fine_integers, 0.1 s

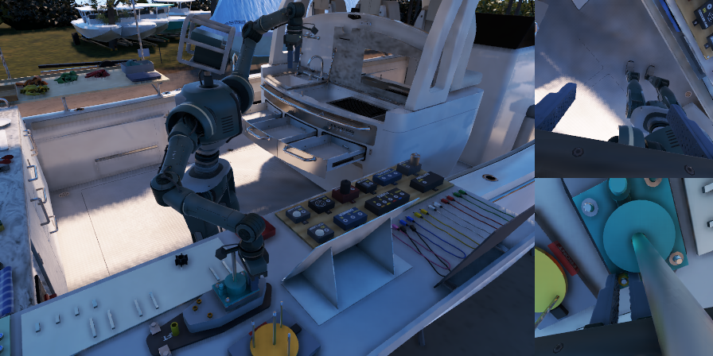R 427 -593 89, 0 0 -100, -66 75 0, 13. L 312 276 536, 0 0 -100, 0 -100 0, 110. Base. Camera 689 -1257 865, -27 82 -51, 95 31 0
42674,-59331,8944,-11048,29379,0,1321,31190,27574,53559,31411,-6,-6,11000,0,0,0

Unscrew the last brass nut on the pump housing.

42660,-59316,8934,-13468,28352,2,0,31186,27586,53559,31412,-1,-4,11000,-18,-9,-1
